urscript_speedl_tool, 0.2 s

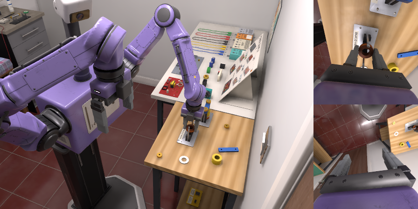R -107 450 499, 0 100 0, 52 0 86, 94. L 158 869 877, 0 100 0, 93 0 -37, 42. Base. Camera 941, 0 64 77, 100 0 0

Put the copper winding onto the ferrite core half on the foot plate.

speedl(in_tool([0.000, 0.000, 0.000, 0.00, 0.00, 0.00]), a=5) # right
rq_move(0) # right
speedl(in_tool([-0.001, -0.003, 0.017, 0.00, 0.00, 0.00]), a=5) # left
rq_move(168) # left
set_base([0.000, 0.000, 0.00])
